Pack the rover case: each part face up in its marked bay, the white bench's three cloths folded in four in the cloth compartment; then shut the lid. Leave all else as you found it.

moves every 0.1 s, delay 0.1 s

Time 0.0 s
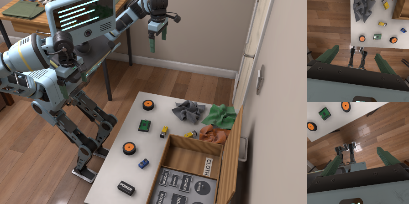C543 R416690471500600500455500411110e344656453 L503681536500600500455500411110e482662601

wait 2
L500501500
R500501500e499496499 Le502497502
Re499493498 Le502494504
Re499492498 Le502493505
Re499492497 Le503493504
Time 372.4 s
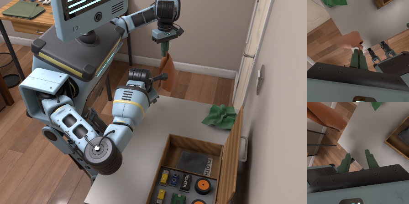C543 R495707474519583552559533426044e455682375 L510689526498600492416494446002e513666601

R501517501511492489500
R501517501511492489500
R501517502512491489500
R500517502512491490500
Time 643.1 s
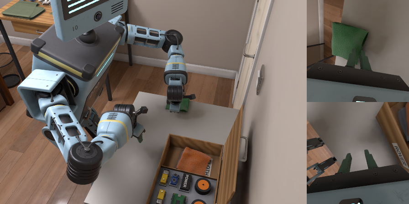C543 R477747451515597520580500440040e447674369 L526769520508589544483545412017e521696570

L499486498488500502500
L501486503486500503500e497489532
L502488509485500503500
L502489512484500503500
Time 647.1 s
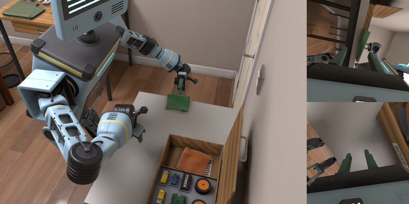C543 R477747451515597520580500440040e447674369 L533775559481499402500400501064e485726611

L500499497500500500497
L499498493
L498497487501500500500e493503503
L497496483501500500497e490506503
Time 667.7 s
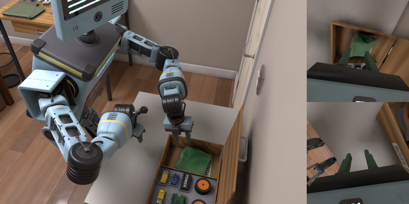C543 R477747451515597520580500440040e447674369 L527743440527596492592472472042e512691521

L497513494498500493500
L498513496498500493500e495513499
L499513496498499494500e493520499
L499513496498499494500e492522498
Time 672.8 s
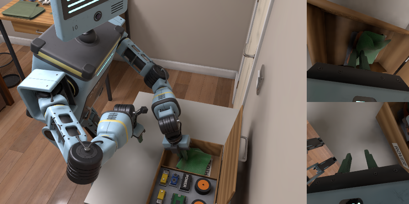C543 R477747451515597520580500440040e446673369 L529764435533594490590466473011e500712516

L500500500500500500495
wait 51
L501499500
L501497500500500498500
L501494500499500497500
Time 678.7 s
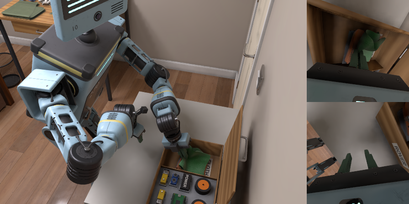C543 R477747451515597520580500440040e446673369 L530760434539591488587459474004e501712518

L505490498498500494500
L508490498498500493500
L509489498498500493500
L509488498498500493500
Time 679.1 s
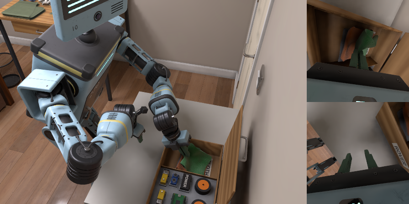C543 R477747451515597520580500440040e446673369 L533756433548586485583450475004e503711518

L509488497498500493500
L510488497498500492500
L510488497498500492500e499503500
L510489497498500493500e498505500
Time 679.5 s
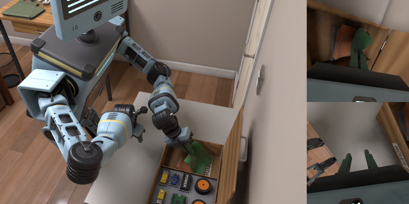C543 R477747451515597520580500440040e447674369 L537750432558580483576440477004e503710519

L510490497498500494500e498503499
L510489497498500494500e498501499
L510490497498500494500e499501499
L510490497498500494500
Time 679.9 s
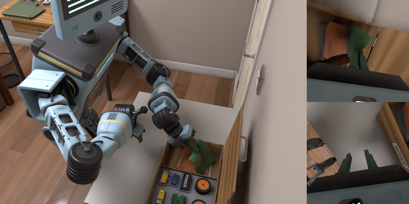C543 R477747451515597520580500440040e446674369 L542746431565574480570432479004e502711518

L511489497498500494500
L510489497498500494500
L509490498499500495500e498500498
L509491498499500496500e497502498
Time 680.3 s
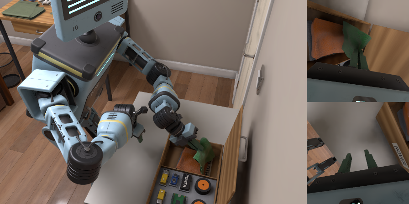C543 R477747451515597520580500440040e446673369 L546741430571567478564426481004e502710518

L508491498499500496500e498501498
L508492498499500496500
L508491497499500496500
L508492498499500497500
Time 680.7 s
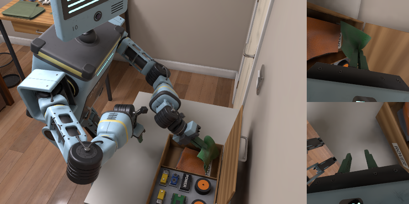C543 R477747451515597520580500440040e446673369 L550737429575563477560422482004e502710517

L507492498499500497500
L505493498499500497500
L503496499
L501499500
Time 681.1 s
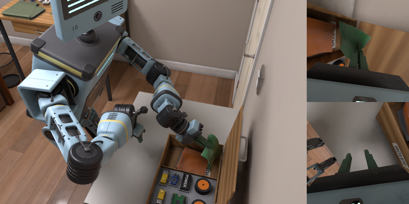C543 R477747451515597520580500440040e446673369 L553734428577559477557419483004e503709517

hold
hold
hold
hold
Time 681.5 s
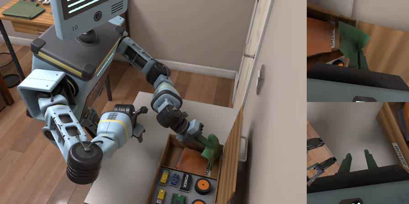C543 R477747451515597520580500440040e446673369 L553734428577559477556419483004e503709517

hold
hold
hold
hold
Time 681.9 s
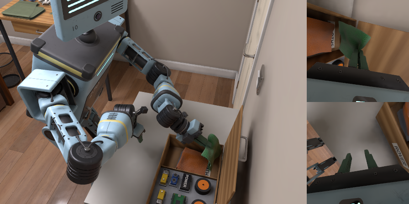C543 R477747451515597520580500440040e446673369 L553734428577559477557419483004e503709517

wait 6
L501501499
L501502498
L502504497
L503505497
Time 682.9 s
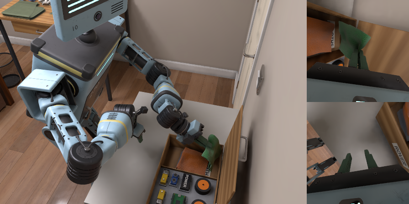C543 R477747451515597520580500440040e446673369 L553735427577559477557419483004e502709516

L503507497
L502507497
L501508498
L501508499
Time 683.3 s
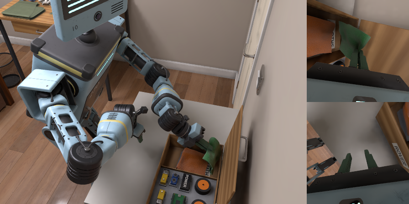C543 R477747451515597520580500440040e446673369 L554738426577559477557419483004e501709515

L500508500
L499508500
L498508501
L497507501
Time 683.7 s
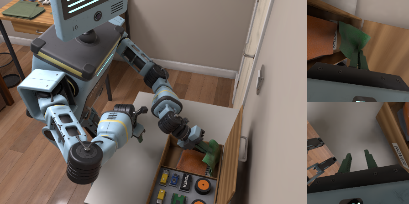C543 R477747451515597520580500440040e446673369 L554742426577559477557419483004e500711515

L495505501
L493503502500499501500
L492502503
L492502503500500501500e502501503
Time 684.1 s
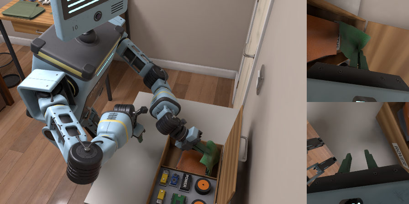C543 R477747451515597520580500440040e446673369 L551743427577560477557420483004e499713516

L492503502501500502500e502501503
L492503502501500502500e501502502
L491505502501500503500
L492505503501500503500
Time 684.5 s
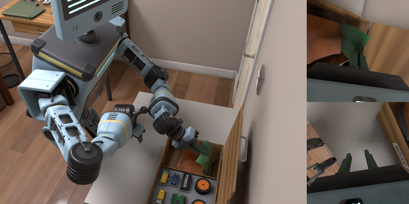C543 R477747451515597520580500440040e447674369 L547745428575563478560422482004e500714517

L492507503501500504500
L492507502501500504500
L492507502501500504500
L491507502501500504500
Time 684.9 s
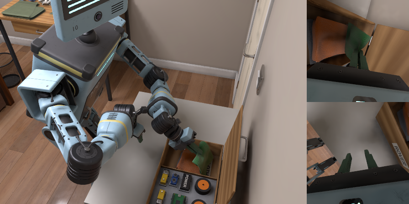C543 R477747451515597520580500440040e447674369 L544748429571567479564426481004e499716517

L492507502501500504500
L492507502502500505500
L492508502502500506500
L492508502502500506500
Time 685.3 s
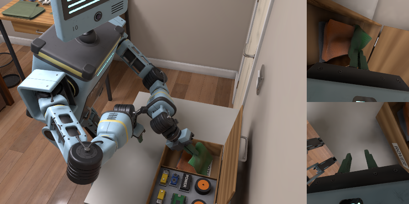C543 R477747451515597520580500440040e447674369 L540751430566573480570431479004e498717517

L492508503502500506500
L492508503502500506500
L492508503502500507500
L492508502502500507500
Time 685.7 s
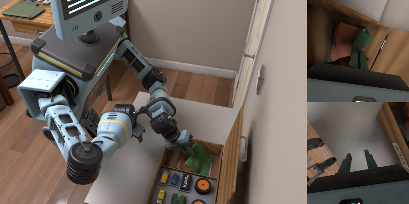C543 R477747451515597520580500440040e447674369 L537754431559579483575438477004e497718517

L493508502502500507500e500498499
L492508502502500508500
L493507502502500508500
L493507502502500507500
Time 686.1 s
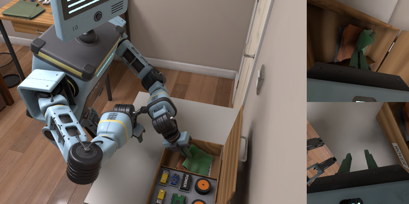C543 R477747451515597520580500440040e447674369 L533758432549586486583449475004e496718516

L495504501501500505500
L497502500501500504500
L498501500
hold
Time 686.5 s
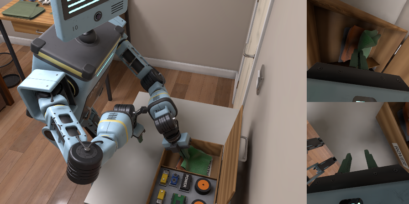C543 R477747451515597520580500440040e447674369 L532759432543589487585455475004e496718515

L500501501
hold
hold
hold
L500501500500500501500
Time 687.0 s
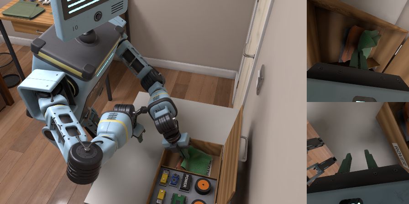C543 R477747451515597520580500440040e447674369 L532760433544589487585455475004e496718515

L499502500501500502500
L497504501501500504500
L496505501501500506500
L496506502502500506500
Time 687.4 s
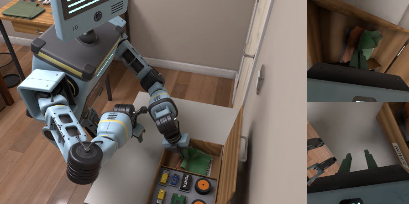C543 R477747451515597520580500440040e447674369 L531761433538592488588460474004e495718515

L496505501502500506500
L496504501501500505500
L498503501501501503500
hold
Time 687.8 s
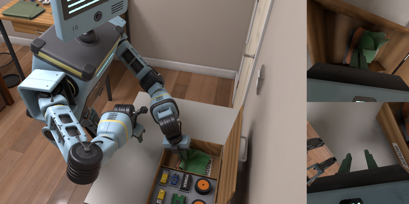C543 R477747451515597520580500440040e447674369 L529763434532594490590467473004e495717514

hold
hold
L499500500500499502514
L498500500501499504500
L497499500502500508500
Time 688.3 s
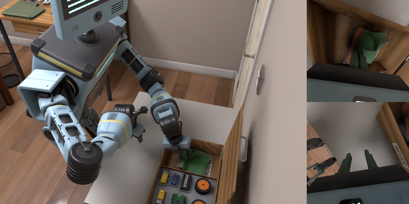C543 R477747451515597520580500440040e447674369 L529763434530595491591468473011e495717513

L496499501503500510500e504486494
L497499501502500506500e509484498
L499499500e511485502
Le511486503
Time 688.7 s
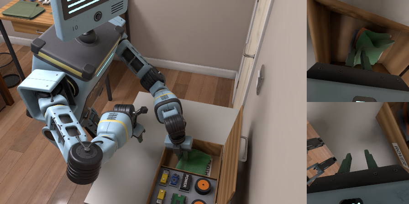C543 R477747451515597520580500440040e446673369 L528763434520598494594479472018e498710512

Le511486503
Le510485502
Le509484501
Le508483501
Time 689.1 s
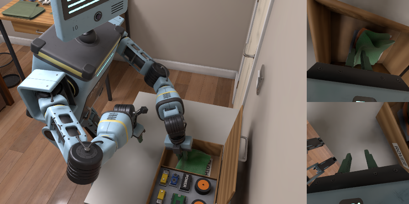C543 R477747451515597520580500440040e447674369 L528763434520598494594479472018e502704512

L498500501500500503503e506485499
L494499502502500507500e501491497
L491498502503500510500
L489497502502500510500
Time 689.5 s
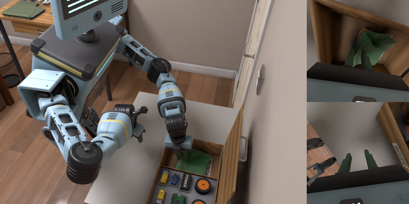C543 R477747451515597520580500440040e447674369 L526763434513599496595486472021e503700511

L490494502502501508500
L492492503502501506500
L495488502501500504500
L498485503501499503500
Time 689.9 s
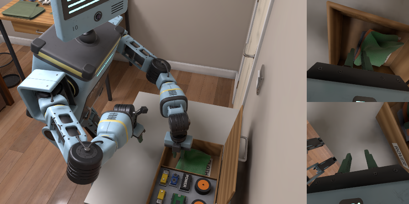C543 R477747451515597520580500440040e447674369 L522760435502600499596497471021e503698511

L502481504501500502500
L505478505
L508476506
L509476506e508485506
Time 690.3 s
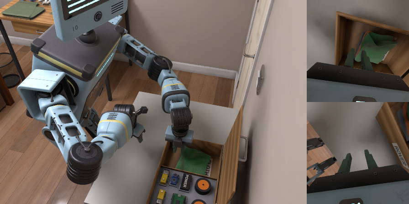C543 R477747451515597520580500440040e447674369 L523751437500600500596500471021e506694513

L508480506e508484505
L505486504
L503492503
L502496501
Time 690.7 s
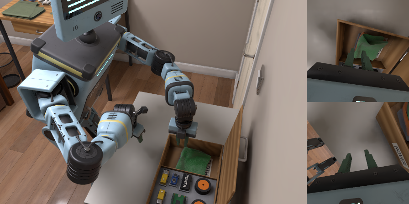C543 R477747451515597520580500440040e447674369 L526743439500600500596500471021e508690514

L501498500
hold
hold
L502495500499500499535
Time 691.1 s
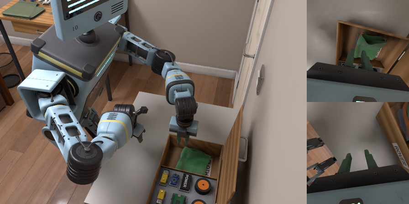C543 R477747451515597520580500440040e447674369 L527742440500600500596500471021e508689514

L504487500497500497500
L507477500495500493500
L509468500494501491500
L511462499493501490500
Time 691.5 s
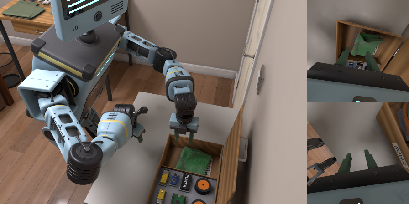C543 R477747451515597520580500440040e447674369 L529735439507600494595491471056e511686519

L512460499492501489500e510480514
L513460499492501489500e509479514
L515461498493501489500e506482511
L519466497493501489500e505484509
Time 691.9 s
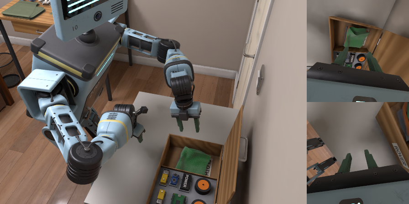C543 R477747451515597520580500440040e446674369 L535717439524596482592472472056e515677525

L523470495493501489500
L528474494493502490500
L530475493494502490500
L531477493494502490500
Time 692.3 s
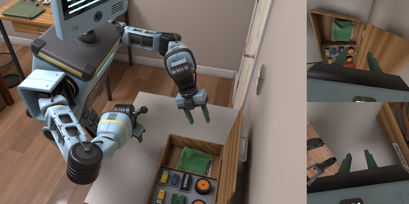C543 R477747451515597520580500440040e447674369 L544705437536589473586457474056e516673527

L531477493494502490500
L532477493494502490500
L530477493493502490500e500491501
L529478493494502490500e499491501
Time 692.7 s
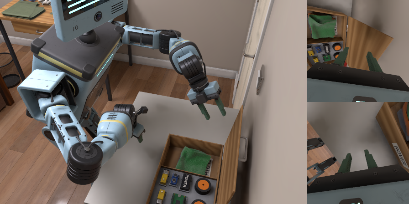C543 R477747451515597520580500440040e447674369 L560694433549579463577441476056e516669527

L527479494495501491500e498493498
L518486495496501493500e499497499
L511491497497501495500
L506495499
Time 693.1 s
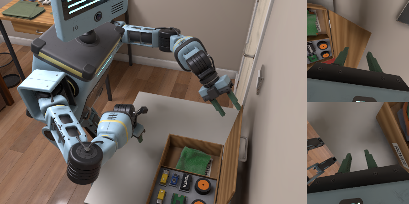C543 R477747451515597520580500440040e447674369 L569686431557570456569430479056e515666526

hold
hold
L500500500
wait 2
L502502499500500500497
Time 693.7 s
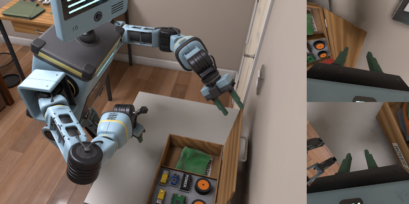C543 R477747451515597520580500440040e447674369 L571686431558569456568430479056e515666526

L503504499
L506508498
L509511497
L510513497
